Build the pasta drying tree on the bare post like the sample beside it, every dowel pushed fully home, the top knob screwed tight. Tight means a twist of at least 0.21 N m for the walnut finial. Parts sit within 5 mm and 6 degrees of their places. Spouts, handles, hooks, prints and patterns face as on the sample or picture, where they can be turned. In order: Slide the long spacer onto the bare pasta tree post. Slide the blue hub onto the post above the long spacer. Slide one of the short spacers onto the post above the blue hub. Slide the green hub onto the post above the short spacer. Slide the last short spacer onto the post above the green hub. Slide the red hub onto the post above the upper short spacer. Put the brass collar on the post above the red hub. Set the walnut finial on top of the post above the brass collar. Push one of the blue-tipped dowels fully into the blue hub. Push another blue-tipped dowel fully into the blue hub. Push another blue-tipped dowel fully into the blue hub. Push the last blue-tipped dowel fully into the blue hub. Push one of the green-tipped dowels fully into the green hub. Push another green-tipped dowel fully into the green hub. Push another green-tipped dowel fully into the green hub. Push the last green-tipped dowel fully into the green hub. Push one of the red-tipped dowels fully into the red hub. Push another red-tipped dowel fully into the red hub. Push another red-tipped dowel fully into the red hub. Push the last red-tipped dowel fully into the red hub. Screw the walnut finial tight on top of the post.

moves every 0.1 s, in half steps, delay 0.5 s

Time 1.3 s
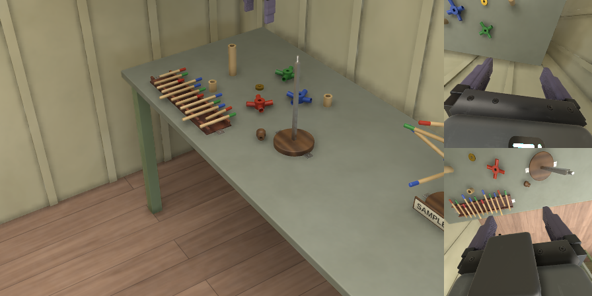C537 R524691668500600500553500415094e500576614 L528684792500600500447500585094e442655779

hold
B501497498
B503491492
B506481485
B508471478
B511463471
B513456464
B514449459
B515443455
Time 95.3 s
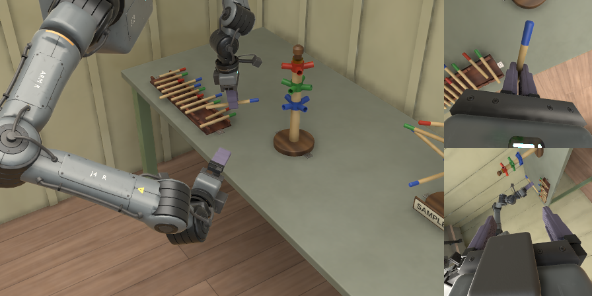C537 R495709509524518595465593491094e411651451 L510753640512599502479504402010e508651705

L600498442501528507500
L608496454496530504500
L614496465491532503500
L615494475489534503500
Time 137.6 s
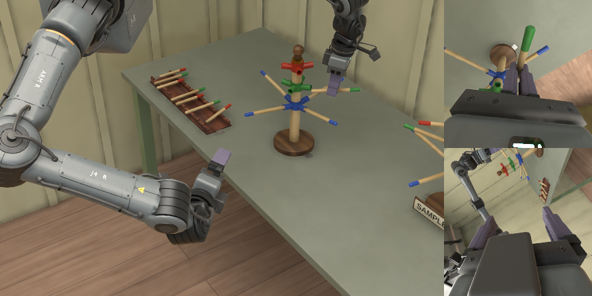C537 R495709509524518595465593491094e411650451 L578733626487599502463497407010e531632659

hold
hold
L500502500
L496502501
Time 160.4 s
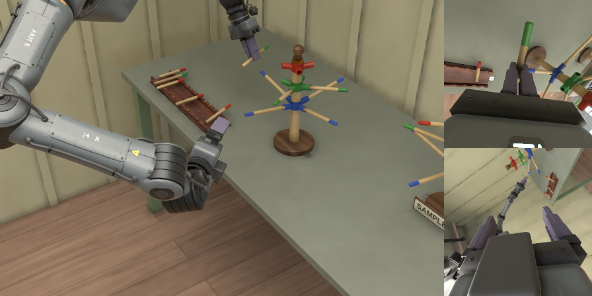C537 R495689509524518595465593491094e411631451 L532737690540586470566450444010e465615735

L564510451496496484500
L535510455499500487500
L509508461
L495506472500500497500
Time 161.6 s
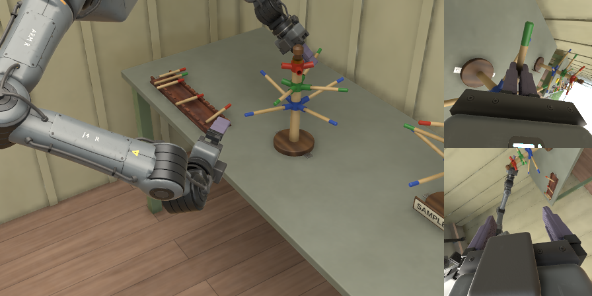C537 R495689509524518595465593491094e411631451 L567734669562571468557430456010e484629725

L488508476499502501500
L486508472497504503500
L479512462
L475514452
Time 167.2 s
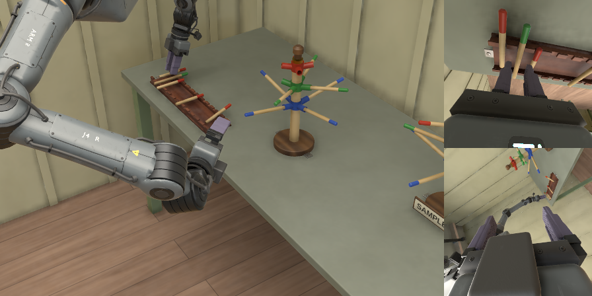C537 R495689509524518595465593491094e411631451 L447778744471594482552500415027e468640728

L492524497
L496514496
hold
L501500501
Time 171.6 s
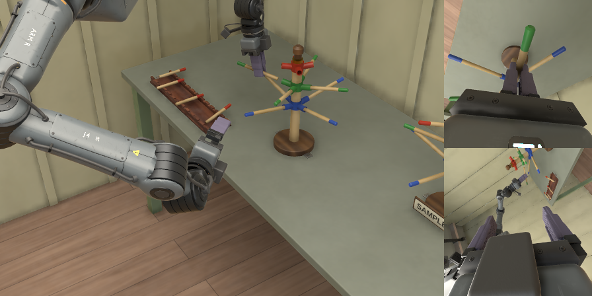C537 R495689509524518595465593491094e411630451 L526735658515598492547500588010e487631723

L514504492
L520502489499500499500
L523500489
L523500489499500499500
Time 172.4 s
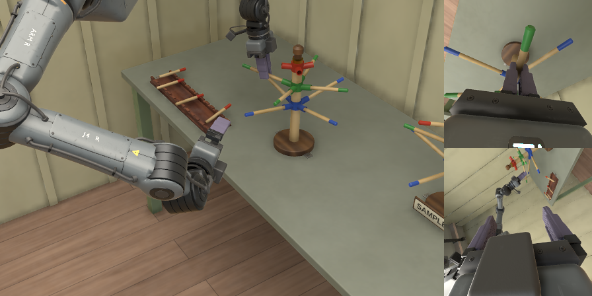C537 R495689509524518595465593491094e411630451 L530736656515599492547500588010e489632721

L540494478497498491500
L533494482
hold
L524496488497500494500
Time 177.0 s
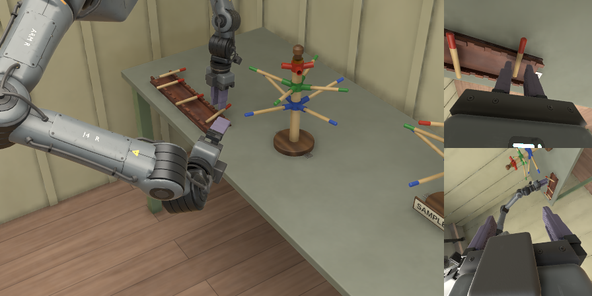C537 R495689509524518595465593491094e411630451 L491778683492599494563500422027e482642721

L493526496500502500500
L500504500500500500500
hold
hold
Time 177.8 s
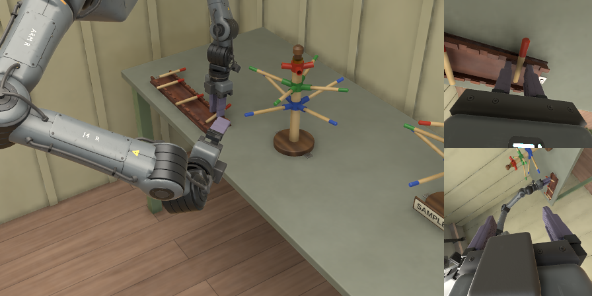C537 R495689509524518595465593491094e411630451 L490785682492599494562500421027e483648717

L515492510507500490500
L520496514512498486500
L522498520514498483500
L525498520514498480500
L521502516512500483500
L513506510509500489500
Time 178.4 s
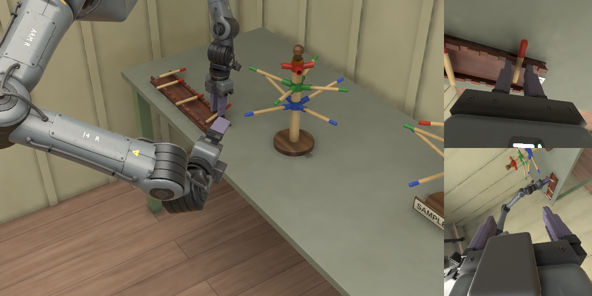C537 R495689509524518595465593491094e411630451 L492784683495600496562500421027e482647718

L507512504506500494500
L503516503
L500510500
hold
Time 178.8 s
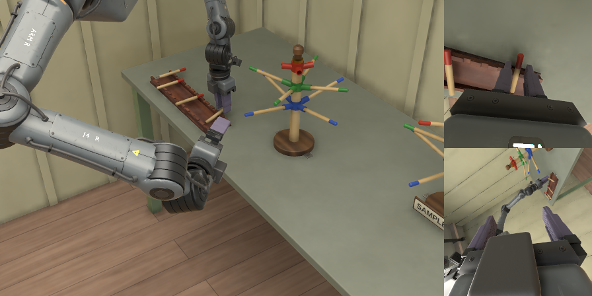C537 R495689509524518595465593491094e411630451 L497784687509599507562500422027e481647719

hold
L500500500500500500473
hold
hold
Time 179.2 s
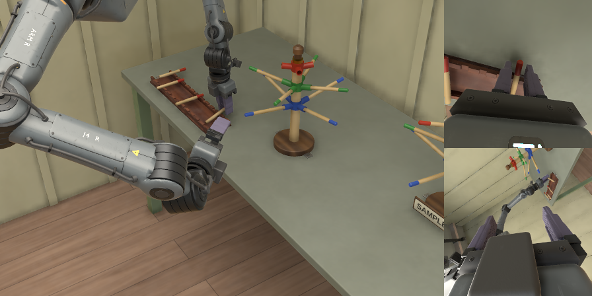C537 R495689509524518595465593491094e411630451 L497786688510599509563500422027e481649717

hold
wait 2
L500498500
L500484500
L501466501
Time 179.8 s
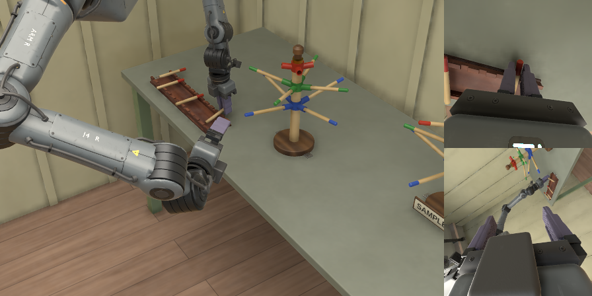C537 R495689509524518595465593491094e411630451 L497786688510599509563500422011e481649717

L503442500
L506422500499500499500
L527410499496500496500
L550404496494502494500
L565402495492506494500
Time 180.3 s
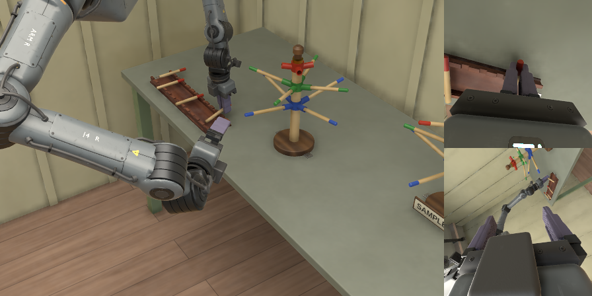C537 R495689509524518595465593491094e411630451 L497783688510599509563500422010e481646719

L572404494490506493500
L575404494490506493500
L575404494492506491500
L578406494492508491500
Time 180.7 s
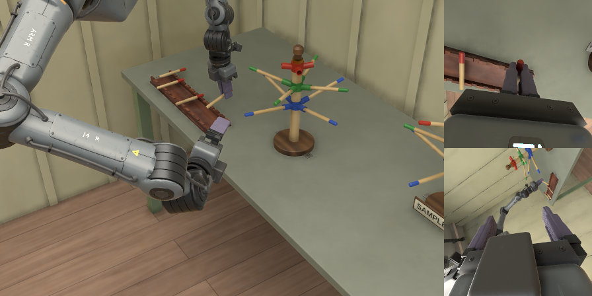C537 R495689509524518595465593491094e411630451 L501766687513599507562497422010e477633727

L579408493490508493500
L581412488490508496500
L586418486489510497500
L595428480489514500500
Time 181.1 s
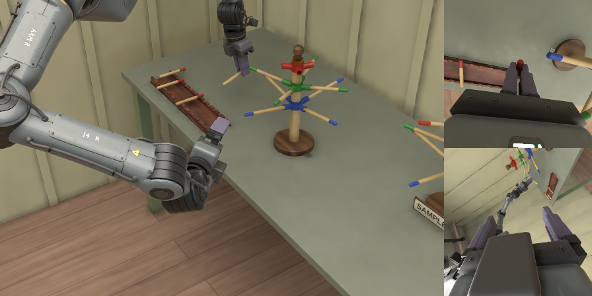C537 R495689509524518595465593491094e411630451 L517744686519598500558489419010e473621732

L599440473489518500500e553504480
L605462465490520504500e575512466
L607482458490524507500e596522449
L605498448490526507500
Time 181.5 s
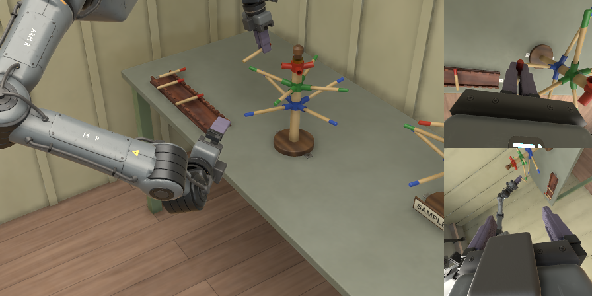C537 R495689509524518595465593491094e411630451 L538721684523597489551479417010e473616733

L601504441491526506500
L596506429492526500500
L590504421492528494500
L579508418492528491500
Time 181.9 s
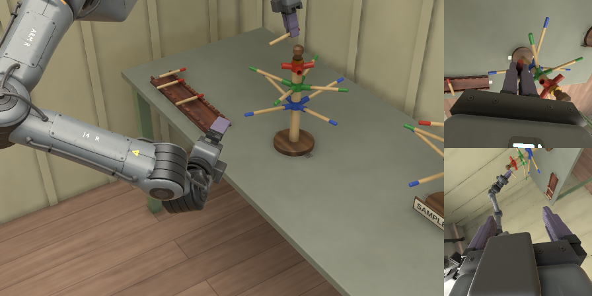C537 R495689509524518595465593491094e411630451 L557713678519596480540473412010e489618725

L566510419493526490500
L536514437496524493500
L506516458499520499500
L485516479500514500500
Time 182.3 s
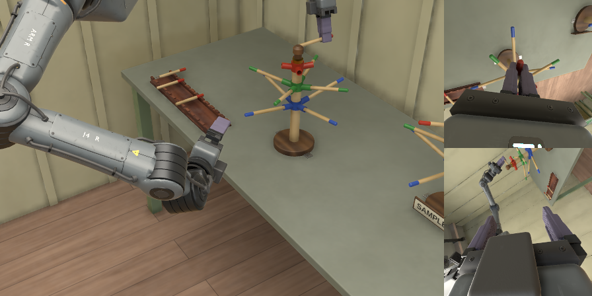C537 R495689509524518595465593491094e411630451 L580713663511594469522467408010e509623708

L475512488
L482506495500502500500
hold
L500500500
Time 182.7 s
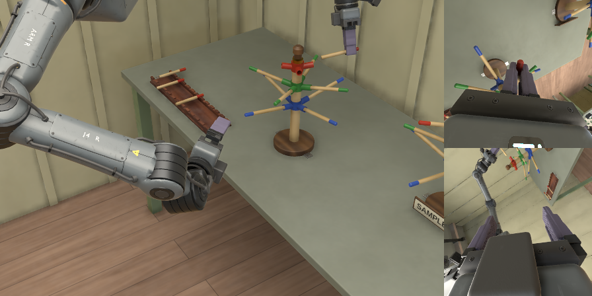C537 R495689509524518595465593491094e411630451 L591716647509592463502463407010e519626693

hold
hold
L492502500
L483502500501502499500
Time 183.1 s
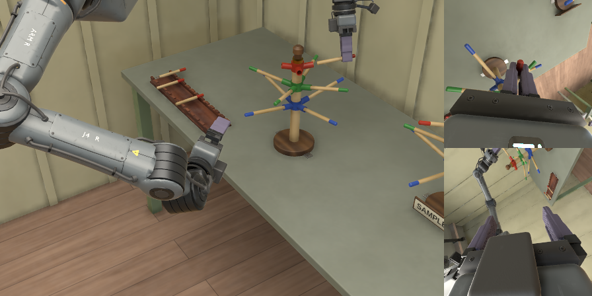C537 R495689509524518595465593491094e411630451 L587718645507592463497463407010e517627695

L477506500
L476508501500500503500
L470512501500500506500
L460516499
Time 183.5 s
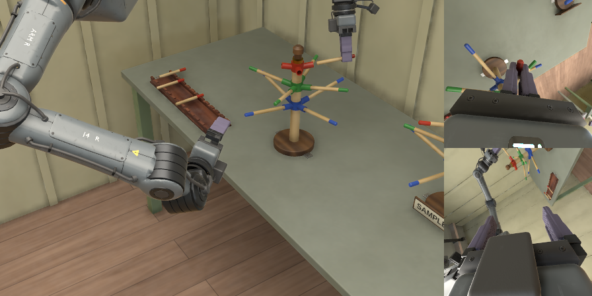C537 R495689509524518595465593491094e411630451 L587718645507592463497463407010e517627696

L449520499500502508500
L439526498501502513500
L431532498
L422534497501504518500
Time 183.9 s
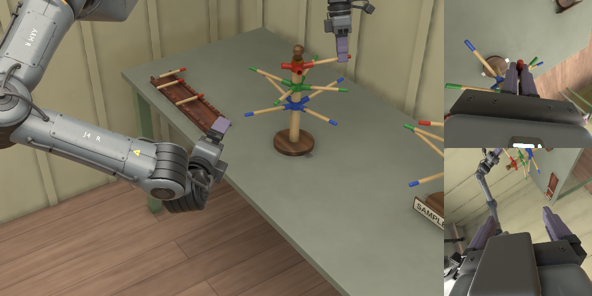C537 R496689509524518595465593491094e411630451 L584718645509593463496463407010e515627699

L422536497
hold
L429536496501504521500
L436532495500504520500
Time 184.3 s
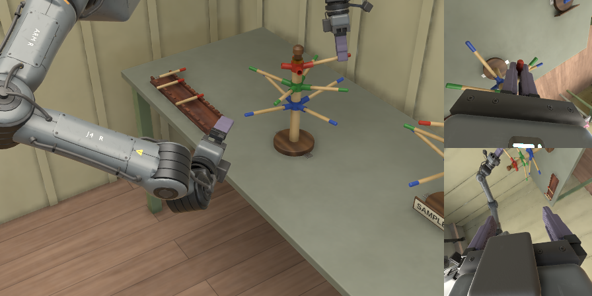C537 R497688509524518595466594491094e411630451 L584717645513592463495464407010e512627703

L442530495501504518500
L448526492
L469518497501500510500
hold
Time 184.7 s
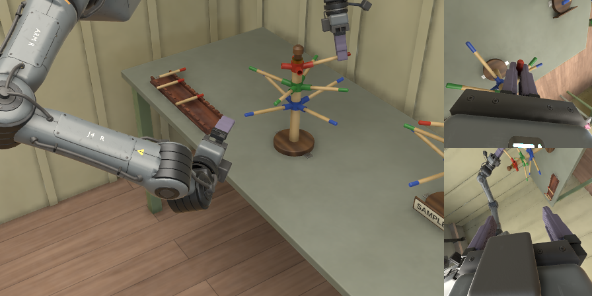C537 R497688509524518595466594491094e411630451 L584717645514592463495463407010e511627704

hold
hold
L477512502500504506500
L473518504501504507500
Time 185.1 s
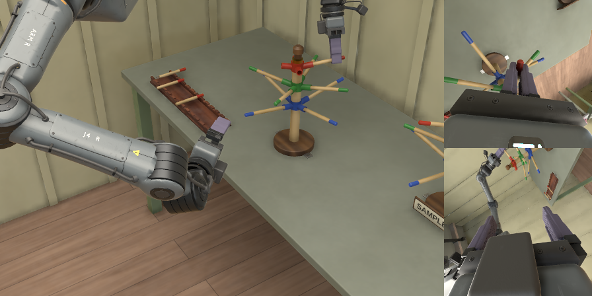C537 R495689509524518595465593491094e411630451 L580719644509593463497463407010e512628702

L465522504501504510500
L457526505503504511500e500498500
L456526506
L456524506504504507500
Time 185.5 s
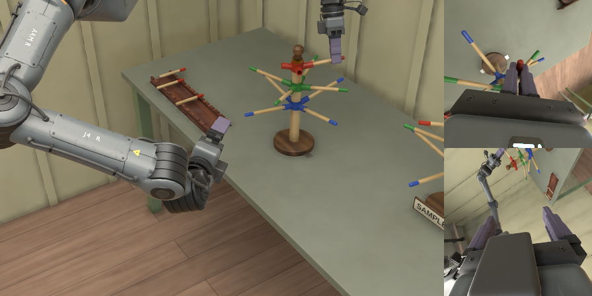C537 R495689509524518595465593491094e411630451 L580719645508592463497463407010e512628702

L455526505503506509500
L456526504
L465520504504506507500
L476514504504504504500
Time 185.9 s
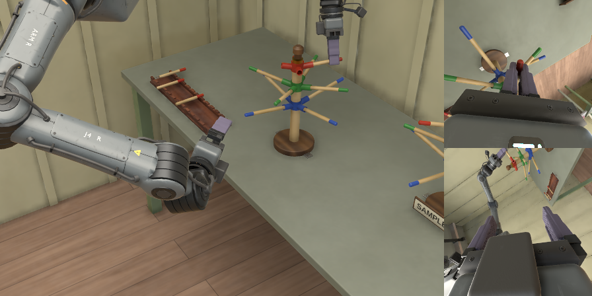C537 R496689509524518595466593491094e411630451 L578720645506592462498462407010e512627703

L487508501501504501500
L496504501503502500500
L497502500503502500500
hold
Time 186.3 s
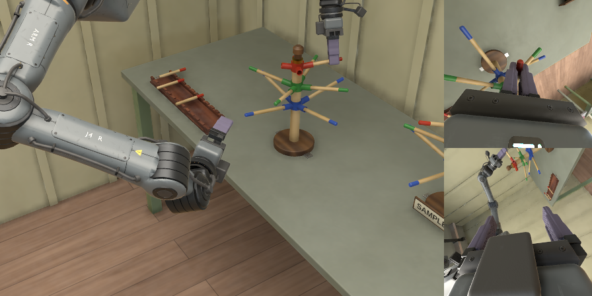C537 R496689509524518595466593491094e411630451 L578720645507592462498462407010e512627703

hold
L497502503500502500517
L497500503
hold
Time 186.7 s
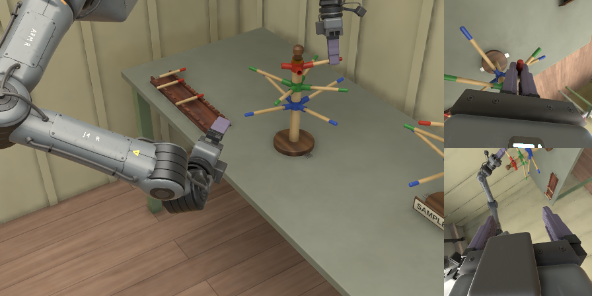C537 R495689509524518595465593491094e411630451 L578719644507593463497463407010e512627702

hold
L501498501
L501494501
L498482507
L494468514
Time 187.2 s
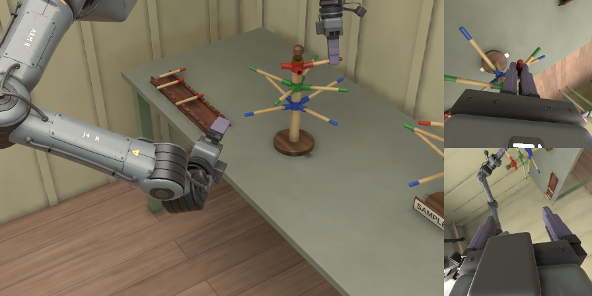C537 R495689509524518595465593491094e411630451 L578719645507593463496463407018e512627702

L487462527500498500500
L473464538499496501500
L444484552497492503500
L420506564497490503500
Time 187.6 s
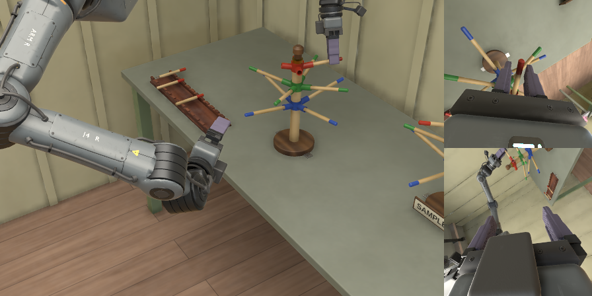C537 R495689509524518595465593491094e411630451 L578718645506593463496463407027e512626703

L406522569499488504500
L403530569500488506500
L404538565503488506500
L403548561507486504500
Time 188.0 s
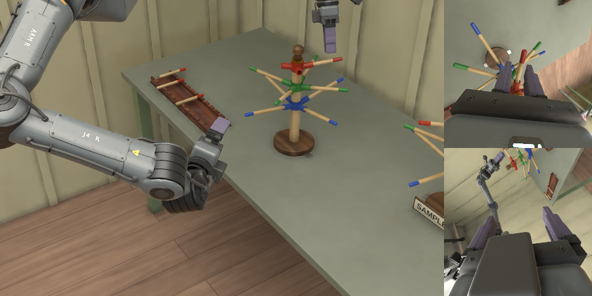C537 R495689509524518595465593491094e411630451 L573711652507592462498462407027e504622713

L402554557510486504500
L400558555513488507500
L403562552513488507500
L405566548513486507500
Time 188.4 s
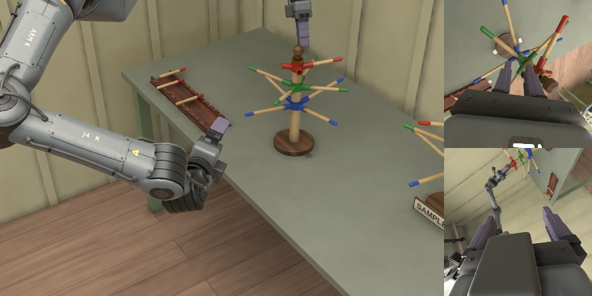C537 R495689509524518595465593491094e411630451 L552716667508593463508462408027e486620727

L403566547511484509500
L403566547511484509500
L403566547511486509500
L402568542511486509500
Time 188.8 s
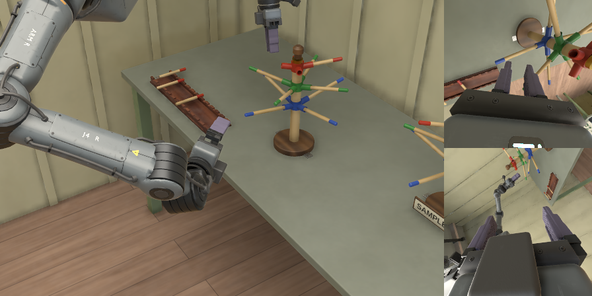C537 R495689509524518595465593491094e411630451 L528730681507596473520472406027e474618732

L403568541511484509500
L403570541510484510500
L405570542510484510500e507526493
L405568542510484510500
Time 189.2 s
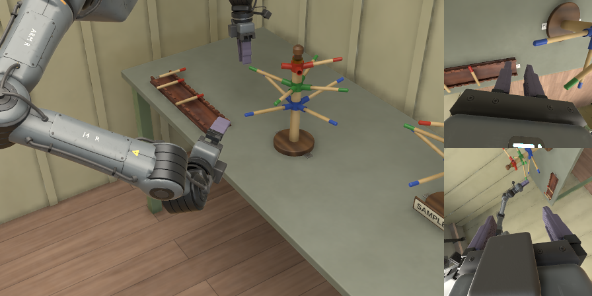C537 R495689509524518595465593491094e411630451 L509743690503598481532481407027e468618734

L413568537508486509500
L420568530507488510500
L452556516506492506500
L482540507
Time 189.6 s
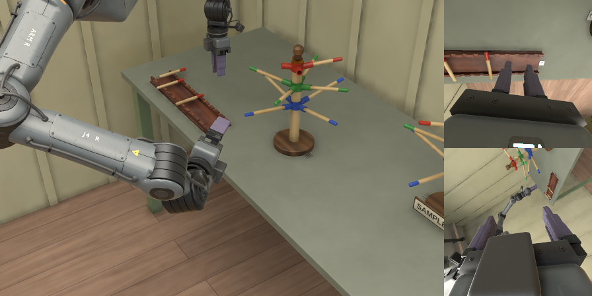C537 R495689509524518595465593491094e411630451 L487759699498599489544491411027e468623733

L496520501
L499506501
hold
hold
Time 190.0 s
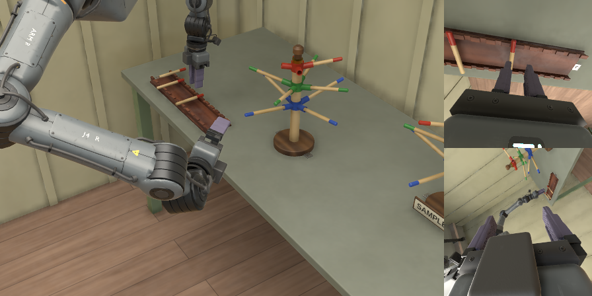C537 R495689509524518595465593491094e411630451 L468774707491599494553499415027e469632730

hold
hold
L499510499
L499522499
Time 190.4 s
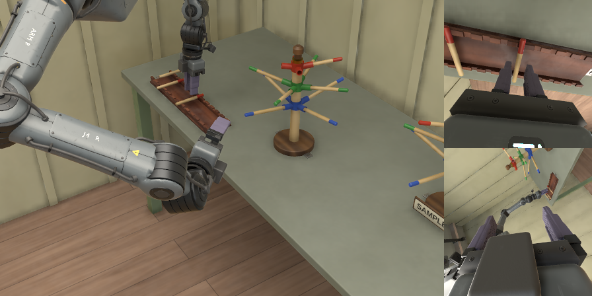C537 R495689509524518595465593491094e411630451 L467778707491599495553500415027e470635729

L497532497
L497534497
L496532499
L499526499
L500514497
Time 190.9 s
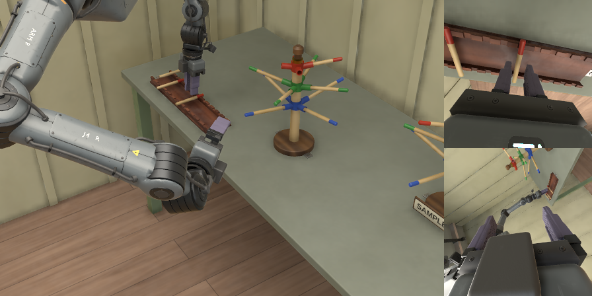C537 R495689509524518595465593491094e411630451 L467779707491599495553500415027e470637728

hold
hold
L499500501499500501473
hold
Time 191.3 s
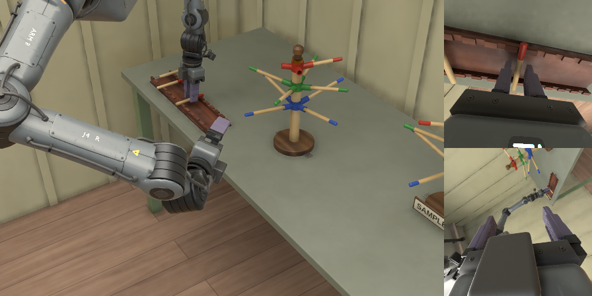C537 R495689509524518595465593491094e411630451 L466787707491599495553500415027e471643725

L500500500500500500500
hold
hold
hold
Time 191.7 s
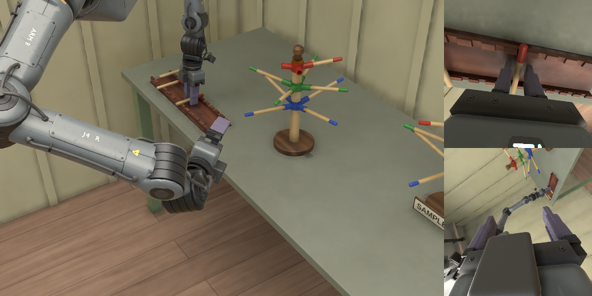C537 R495689509524518595465593491094e411630451 L466788707491599494553500415027e471644725

L500496500
L500484500
L503468500500502500500
L509448492501508499500
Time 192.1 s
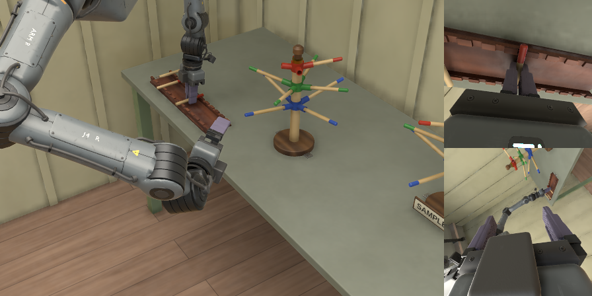C537 R495689509524518595465593491094e411630451 L466788707491599494553500415010e471644725

L516432479500516497500
L530430457500530494500
L543432438500544492500
L553430426499552490500
L558428422497554489500
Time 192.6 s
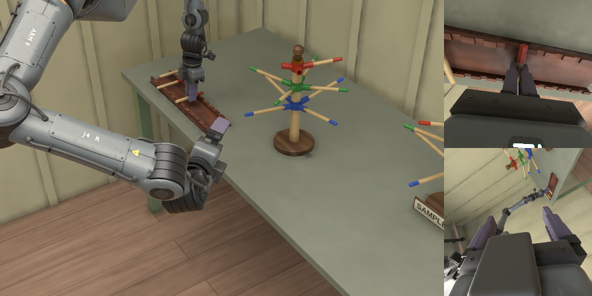C537 R495689509524518595465593491094e411630451 L467782706491599495552500415010e470638728

L556426420497556489500
L555426419496556490500
L555428419494556491500
L558430419494556491500e528494492
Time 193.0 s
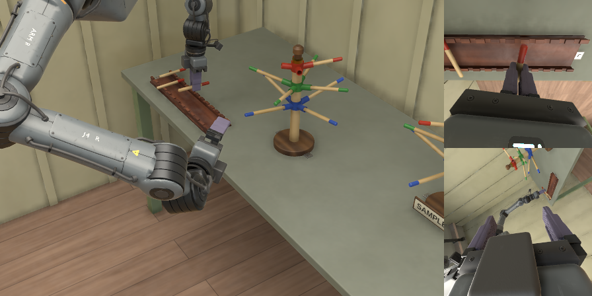C537 R495689509524518595465593491094e411630451 L474767696496600497528498404010e470628731

L559432417493554493500e538498488
L561434416492554494500
L563440416492554494500
L566446416493552496500
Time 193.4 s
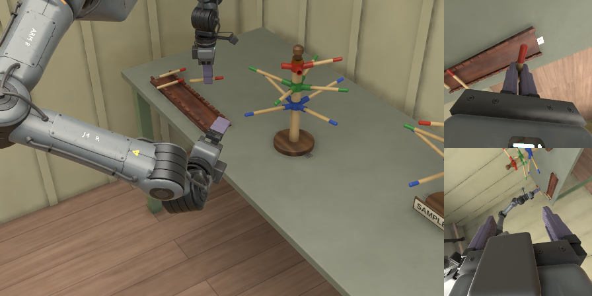C537 R495689509524518595465593491094e411630451 L487750678502600495485495401010e472624732

L571450415494550497500
L573454415496548499500
L578464416496546499500
L580472416497544500500e586502428
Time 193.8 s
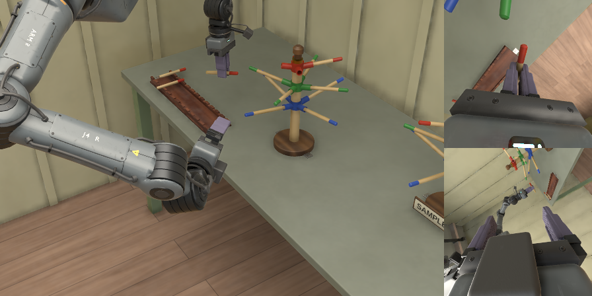C537 R495689509524518595465593491094e411630451 L500735660504599488445492417010e481624728

L583480419500540500500e585498418
L587486421501538499500e578500411
L589492422501536499500e571500403
L589494425501536499500e564496399
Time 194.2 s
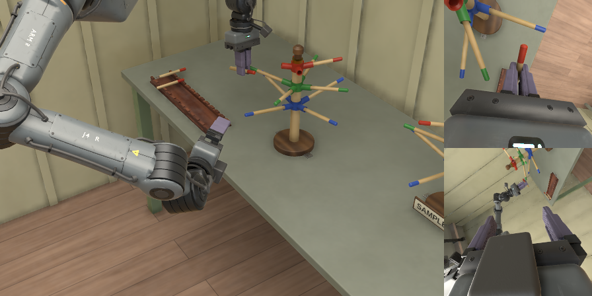C537 R495689509524518595465593491094e411631451 L516724641501598482417491444010e498627716

L580492436503532497500e551490409
L566494450506526494500
L541496479509516492500
L520498506509508489500
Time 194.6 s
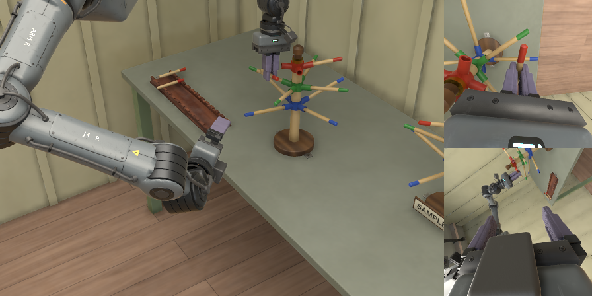C537 R495689509524518595465593491094e411630451 L535720623495598483404491473010e516627697

L505500526507502490500
L500502531506500494500
L498502521503500497500
hold
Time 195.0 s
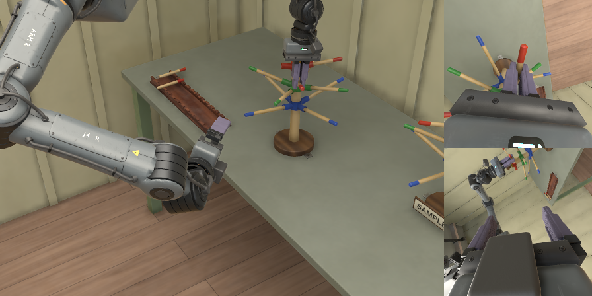C537 R495689509524518595465593491094e411630451 L552719610494599487400494495010e525625680

hold
hold
hold
hold
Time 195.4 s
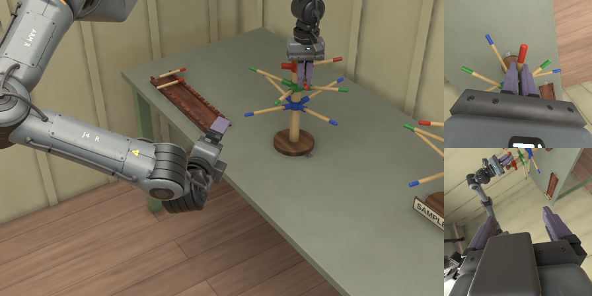C537 R495689509524518595465593491094e411630451 L553719615500600493400500496010e524624682

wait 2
L500502508
L500504517501500499500
L500504523503500500500
L498506524
L498506527503498500500
L497510537507498502500
